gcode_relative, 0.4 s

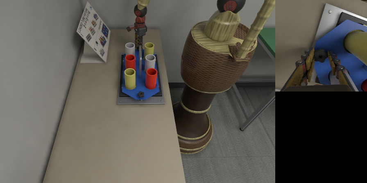R 481 -191 78, 1 0 -100, -37 93 0, 37. Base. Camera 507 909 895, -1 -64 -77, -100 1 1

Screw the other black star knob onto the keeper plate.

G91 G1 X0.0 Y0.9 Z-0.2 A0.3 B0.2 C-19.2 S53.9
